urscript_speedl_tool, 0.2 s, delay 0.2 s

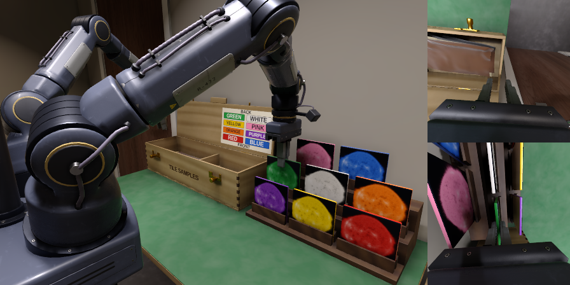R 191 252 708, 0 100 0, -73 0 -68, 6. L -247 224 1172, 15 98 14, -69 0 73, 28. Base. Camera 412, -1 25 97, 100 3 0

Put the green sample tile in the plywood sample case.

speedl(in_tool([-0.002, 0.000, -0.089, 0.00, 0.00, 0.00]), a=5) # right
rq_move(246) # right
speedl(in_tool([0.000, 0.000, 0.000, 0.00, 0.00, 0.00]), a=5) # left
rq_move(190) # left
set_base([0.000, 0.000, 0.00])
